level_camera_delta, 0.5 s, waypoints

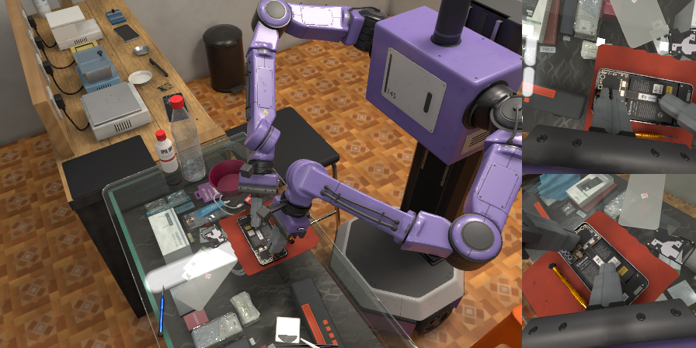R -67 865 674, -12 74 -67, -98 -1 17, 0. L -22 864 597, -37 91 -17, -42 0 91, 3. Camera 1693, -5 72 70, 100 6 0

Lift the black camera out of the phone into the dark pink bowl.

R500505500501500499501 L501501500500500501512
